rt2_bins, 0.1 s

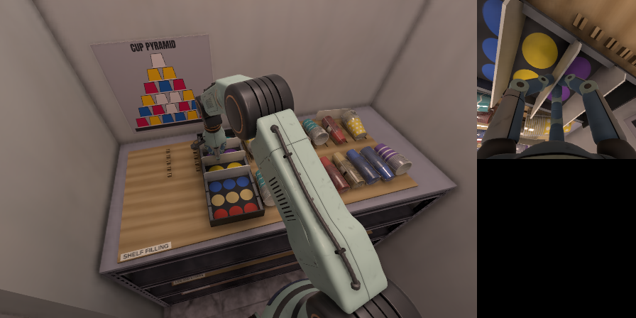R 622 1 74, 0 -4 -100, 97 -23 1, 5, tips 0 -13 146, 8 5 147, -7 5 146. Base. Camera 41 177 737, 59 -28 -75, -43 -90 0

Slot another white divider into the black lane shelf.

0 128 127 135 128 128 128 213 128 125 128 131 130 128 125 130 128 128 128 128
